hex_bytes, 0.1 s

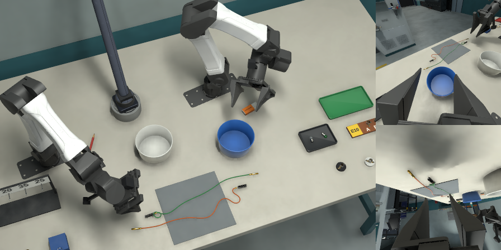R -143 1510 638, 71 70 9, -15 3 99, 49. L 184 1411 917, -22 44 -87, -91 23 35, 75. Camera 1582, 1 86 51, 100 -1 0

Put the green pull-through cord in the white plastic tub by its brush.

7EF7D98138167F27F0590800800800800800800000
